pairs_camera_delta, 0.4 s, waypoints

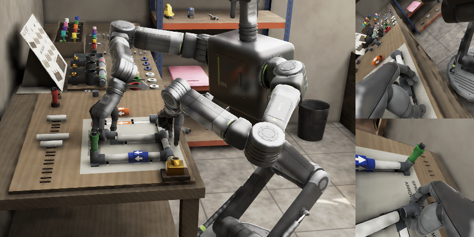R -234 55 1603, -3 92 38, -59 29 -75, 27, tips 15 25 124, 24 67 125, 6 67 125, -10 43 56, -22 42 51. L -10 64 1607, -3 92 38, 15 38 -91, 52, tips 14 -13 124, 24 -81 126, 6 -80 125, -10 -40 66, -22 -39 59. Base. Camera 1571, 2 -92 -38

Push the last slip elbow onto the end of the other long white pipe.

R: position x=+0 y=+0 z=+0 rotation rx=+0.0 ry=-0.1 rz=+0.0 grip=-15 thumb thumb_x=+1 thumb_y=+13 thumb_z=-3 index index_x=-1 index_y=-6 index_z=-1 middle middle_x=+0 middle_y=-5 middle_z=-1 ring ring_x=+0 ring_y=+0 ring_z=+0 little little_x=+0 little_y=-1 little_z=+1 | L: position x=+0 y=+0 z=+0 rotation rx=+0.1 ry=-0.6 rz=+0.1 grip=-1 thumb thumb_x=-1 thumb_y=+1 thumb_z=+1 middle middle_x=-1 middle_y=+0 middle_z=+0 ring ring_x=+0 ring_y=-2 ring_z=-2 little little_x=+0 little_y=+0 little_z=+0 | base forward=+0 left=+1 turn_left=+0.0
